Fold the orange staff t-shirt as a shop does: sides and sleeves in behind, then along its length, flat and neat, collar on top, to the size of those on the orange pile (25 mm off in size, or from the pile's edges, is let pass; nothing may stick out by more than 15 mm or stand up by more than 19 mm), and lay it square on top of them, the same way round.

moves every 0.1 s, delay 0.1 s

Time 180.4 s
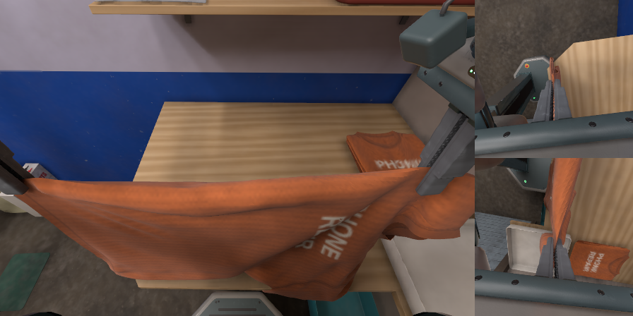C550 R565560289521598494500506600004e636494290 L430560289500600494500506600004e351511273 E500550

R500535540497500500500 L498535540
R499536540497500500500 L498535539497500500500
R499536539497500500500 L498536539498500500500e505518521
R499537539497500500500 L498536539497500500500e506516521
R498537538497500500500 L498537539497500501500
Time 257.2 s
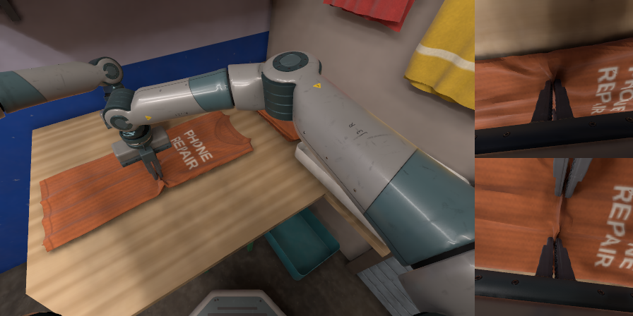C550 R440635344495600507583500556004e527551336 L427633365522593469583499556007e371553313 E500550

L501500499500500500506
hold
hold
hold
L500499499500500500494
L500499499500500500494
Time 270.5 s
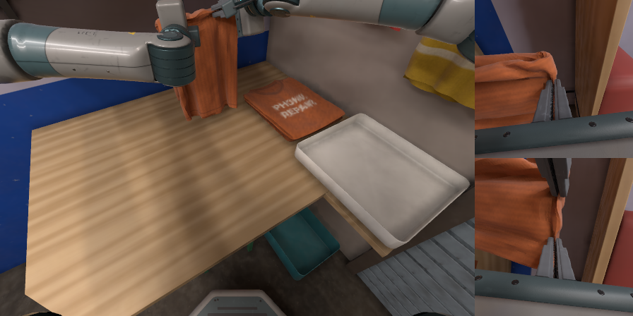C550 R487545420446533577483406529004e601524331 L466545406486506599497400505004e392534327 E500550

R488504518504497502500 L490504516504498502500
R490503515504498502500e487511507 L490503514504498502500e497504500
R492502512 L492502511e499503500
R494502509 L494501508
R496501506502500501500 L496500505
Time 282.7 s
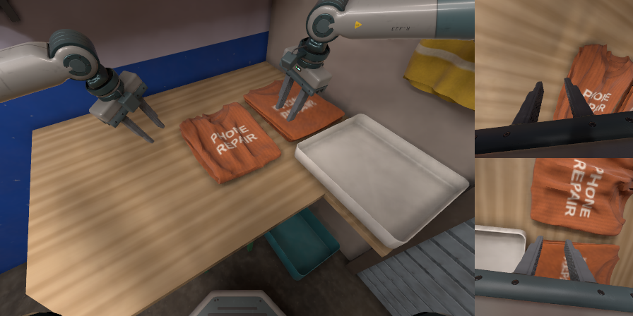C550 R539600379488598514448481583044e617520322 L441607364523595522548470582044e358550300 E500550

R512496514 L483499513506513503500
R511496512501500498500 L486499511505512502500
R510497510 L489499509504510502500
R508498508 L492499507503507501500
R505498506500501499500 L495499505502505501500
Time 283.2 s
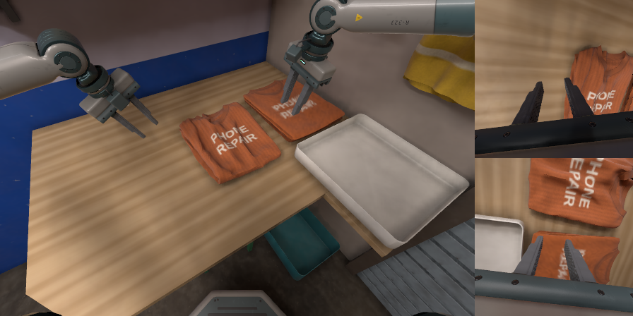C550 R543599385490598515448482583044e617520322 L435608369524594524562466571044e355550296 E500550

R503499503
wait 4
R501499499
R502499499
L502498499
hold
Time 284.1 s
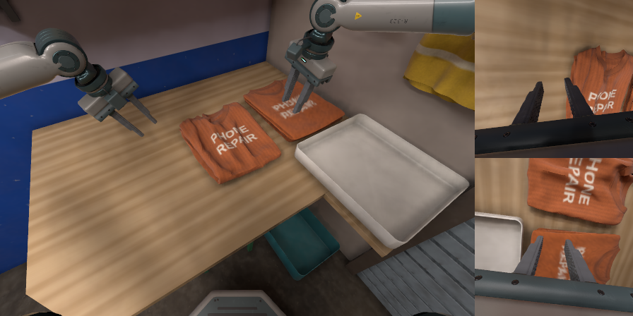C550 R544598386491599514448483584044e616520323 L434608370524594525564466568044e355550296 E500550

hold
hold
hold
R497499499501498500496 L500499498
R493500500501496499500 L500499498501500500500
R487500501501493498500 L500499498501501500500
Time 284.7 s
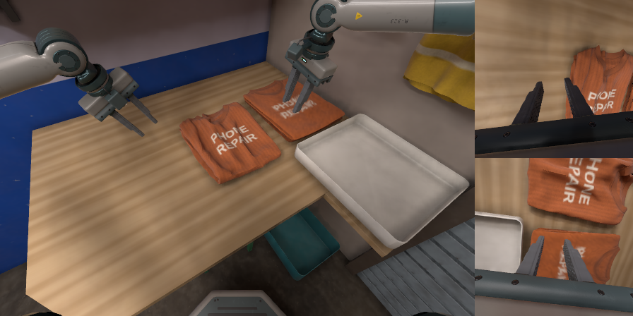C550 R544598386491598515448483583040e616520323 L434607370524594525564466568044e355550296 E500550

R481500502501490498500 L499499498
R475500503501487497500 L499499498501501501500
R470501503502485497500 L499498498501501501500
R465502504502482496500 L499498497502502501500
R462502505503481496500 L498498497
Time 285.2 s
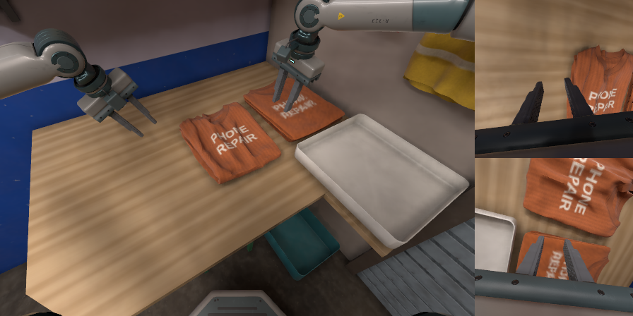C550 R536599387492599515435484575040e610520326 L433607370524594525565465567044e355550295 E500550

R460503505503479496500 L498498497502502500500
R458503505503479496500 L498498497502502500500
R459504506503478496500e461503515 L498498497502502500500
R459504506503478496500 L498498496502502500500
R460505506503478495500 L498498496502502500500
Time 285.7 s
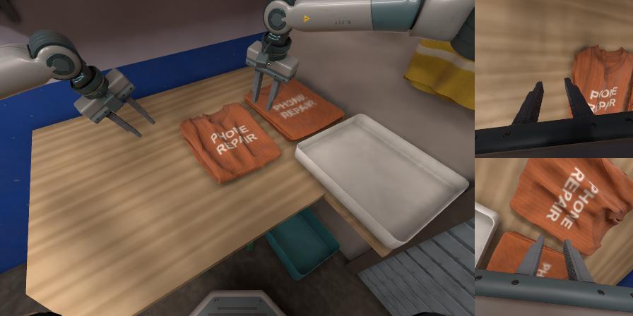C550 R520600390493599516417486554040e597521332 L432607369524593527567464565044e354550294 E500550

R460505506503478495500 L498498496502502500500
R461505506503478495500 L498498497502502500500
R462505506504478496500 L498499497502502500500
R463505506504479497500 L498499497502502501500
R464506506504479497500 L498498496502502501500
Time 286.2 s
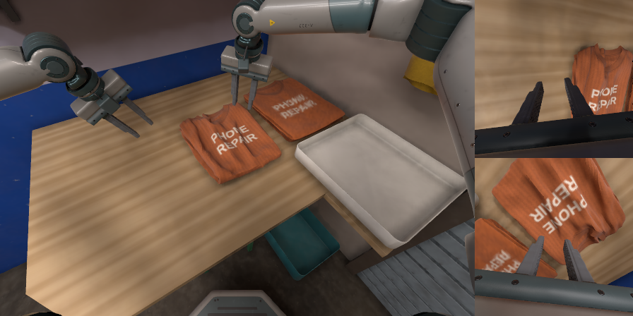C550 R505603392495598518404490527040e583523336 L431607368525592529569462562044e353551291 E500550

R464506506505479498500 L498498496502502501500
R464506505506478498500 L498498496502502500500
R464506505506478499500 L498498497502502500500
R465507504506478499500 L499498497502502500500
R465507505506478499500 L499498497502502500500
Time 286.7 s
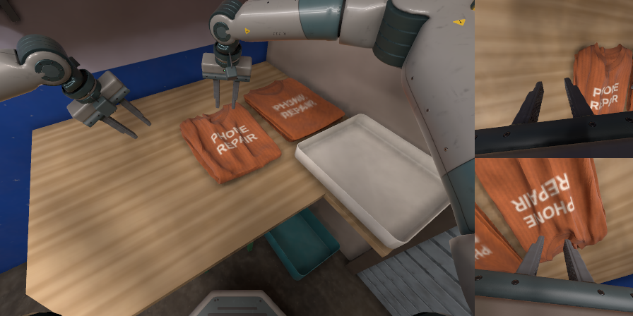C550 R491605395492597522400492498040e572526339 L430607367525592531571461559044e351551289 E500550

R466508505506478500500 L499498496502502500500
R466509505506478499500 L498498496502502501500
R467510506506479500500 L498498496502502501500
R467511506506479499500 L498498497502502501500
R468512507506479499500 L498498497502502500500
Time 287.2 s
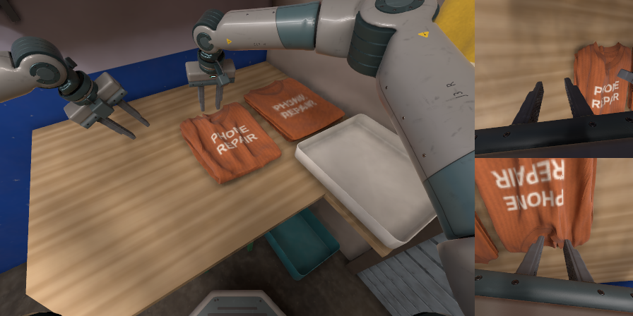C550 R478609397486596526405495469040e563531340 L429606366525591532572460556044e350551287 E500550

R469514507506479499500 L498498497502503500500
R471514508506479500500 L498498496
R472515509506481500500 L498498496502502500500
R475515510505483500500 L498498496502502500500
R478517510504486500500
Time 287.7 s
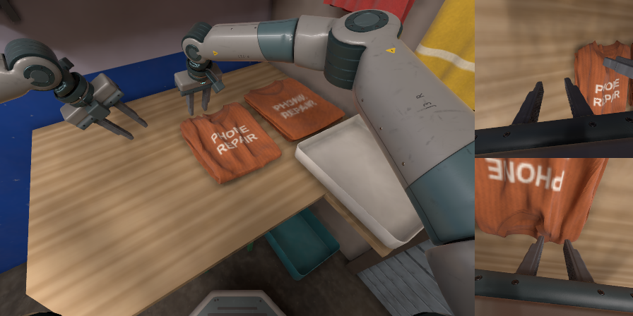C550 R466615401480594528417499444040e555537341 L428606365526590534574459553044e349551285 E500550

R481519510503489501500 L499498497502502501500
R484520509502492501500 L499499498
R486520508502494501500
R489517507501496501500 L500499498501501500500
R491514505501497501500
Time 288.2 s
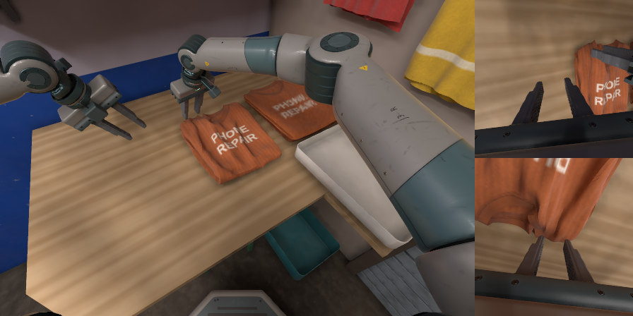C550 R459622405476593527425500434040e547545340 L428606365526590535575458551044e348551283 E500550

R495508503501498501500
hold
hold
hold
hold
R501500499
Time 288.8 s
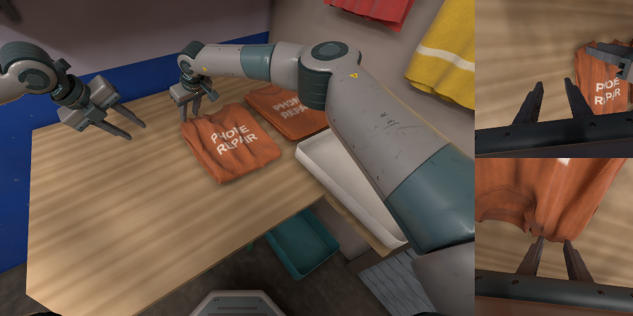C550 R457625406474593528427500432040e545549340 L428606364527590535576458550044e348551283 E500550

R501503500
R500505500
R499506500
R499506501
R499506501
R500506501
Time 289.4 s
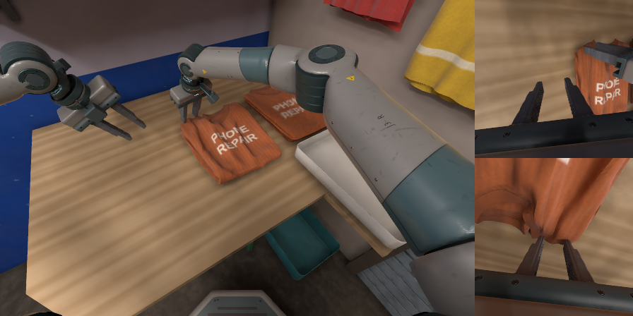C550 R457627406474593528427500432040e544550340 L428606364527590535575458550044e348551283 E500550

R500507500
R500507500
R499507500
R499506501
R499506501
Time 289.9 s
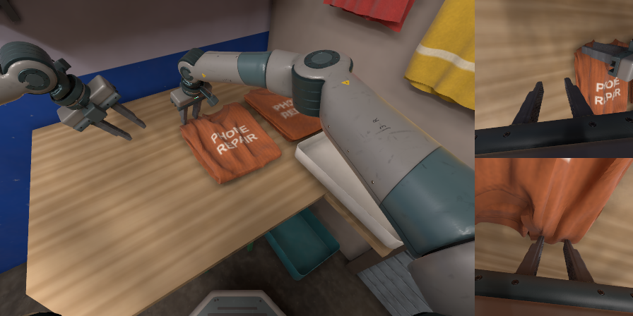C550 R456631407474593528427500432040e542552340 L428606364527590535576458550044e348551283 E500550

R499505500
hold
hold
hold
R501499499
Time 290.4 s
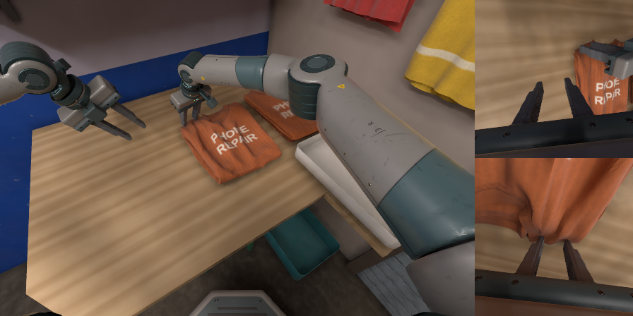C550 R455633407474593528427500432040e541554339 L428606364527590535576458550044e348551283 E500550

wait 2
R501499499
R501500499
R501501499
R500502499
R500502500
R500502500
R500502500
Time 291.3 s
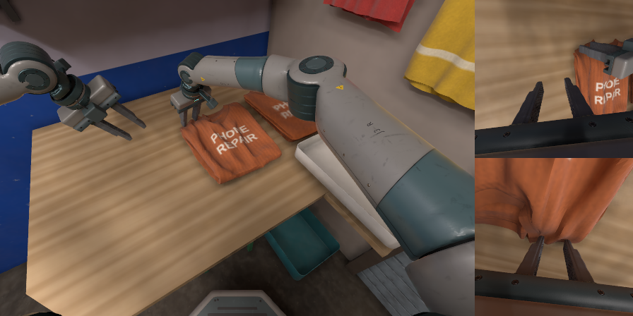C550 R455633408474593528427500432040e541554339 L428606364527590535576458550044e348551283 E500550

hold
R501501499500500500495
hold
R501501499
R501501499
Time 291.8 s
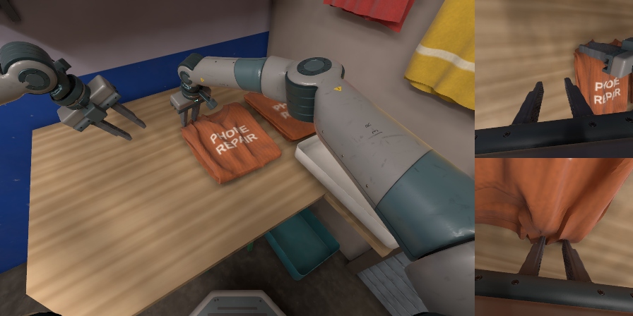C550 R455634408474593527427500432035e540555339 L428606365527590535575458550044e348551283 E500550

R501502499500500499496
hold
R501501499
R501501499
R501501499500500500496
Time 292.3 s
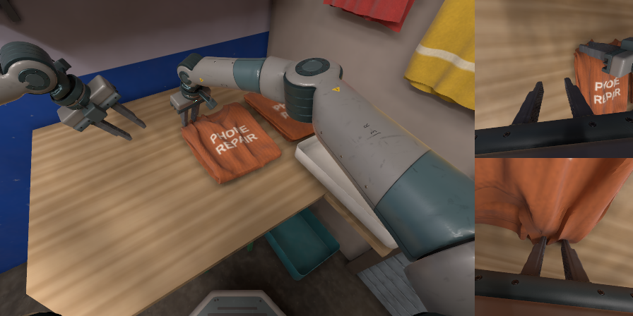C550 R455634408475593527427500432032e539555339 L428606365527590535576458550044e348551283 E500550

R501502499
hold
hold
R501502499500500500496
hold
R501502499500500500495
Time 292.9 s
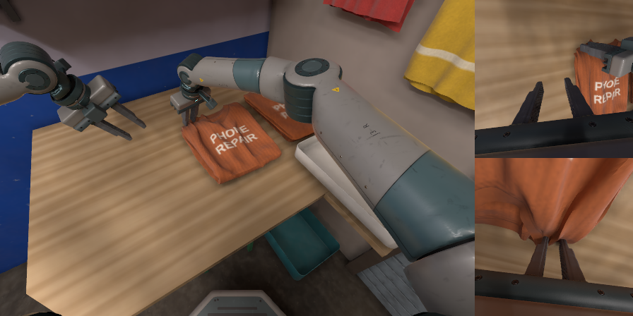C550 R455634408475593528427500432024e539555339 L428606365527590535576458550044e348551283 E500550

hold
R500501498500500500496
R500502498
R500502498500500501497
hold
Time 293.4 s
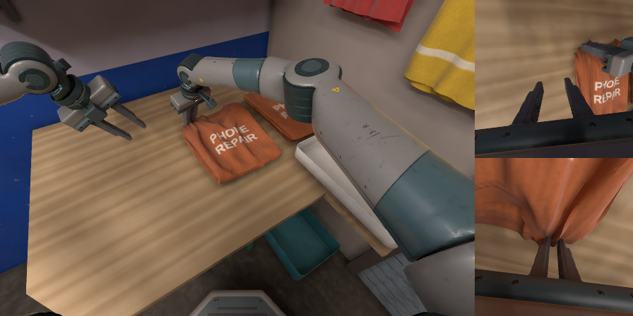C550 R455634409475593528427501432013e539555339 L428606365527590535576458550044e348551283 E500550

R500502498500500500494
R500502498499500500494
hold
hold
hold
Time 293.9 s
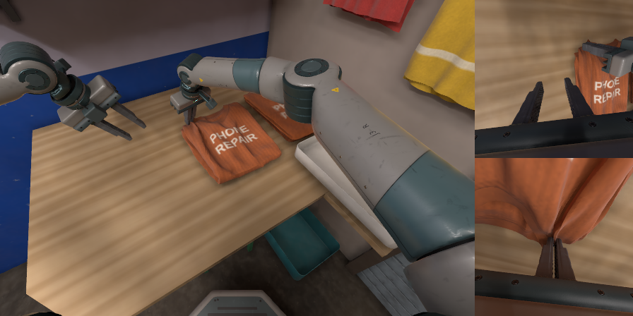C550 R455634409475593528427500432004e539555339 L428606365527590535576458550044e348551283 E500550

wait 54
R501499499500500500500
hold
hold
hold
hold
hold
R501499499
hold
hold
hold
hold
hold
R501499498500500500508
hold
hold
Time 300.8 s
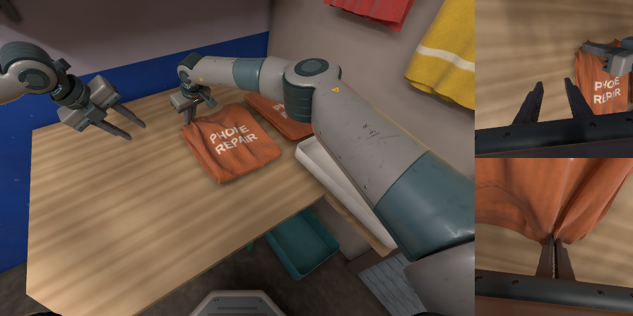C550 R455634409475593527427500432010e539555339 L428606364527590535576458550044e348551283 E500550

R501499499
R501499499500500500494
R501499499500500500494
R501499499500500500494
hold
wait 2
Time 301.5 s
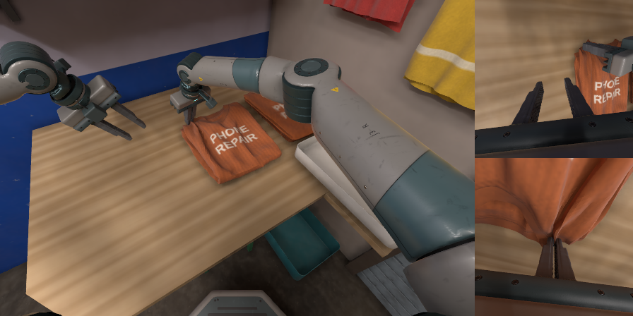C550 R455634409475593527427500432004e539555339 L428606364527590535575458550044e348551283 E500550

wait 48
R501499498
hold
R502497497
R502494497
R503492497
R503491498
hold
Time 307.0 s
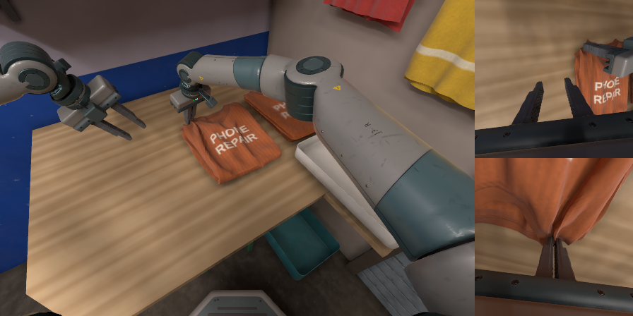C550 R455633408475593527427500432004e539554339 L428606364527590535575458550044e348551283 E500550

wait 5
R501498498
hold
hold
R502498498
hold
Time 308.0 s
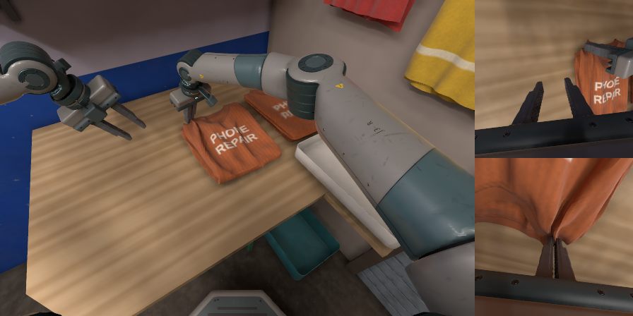C550 R455632408475593527427500432004e540553339 L428606364527590535575458550044e348551283 E500550

hold
R501498499
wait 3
R501499499
R500502500
R499505501
R499508501
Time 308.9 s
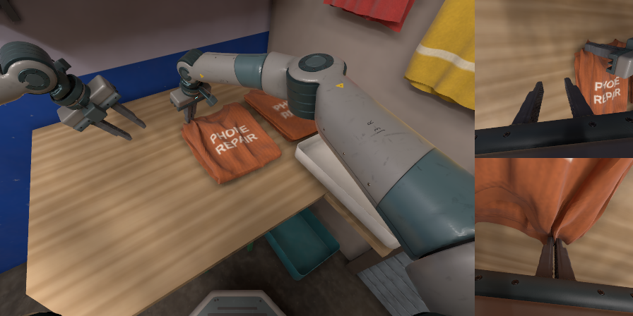C550 R456632408475593527427500432004e540553339 L428606364527590535575458550044e348551283 E500550

R498509501
R499508501501500501500
R499506500
R500504500
R500503499500500500505
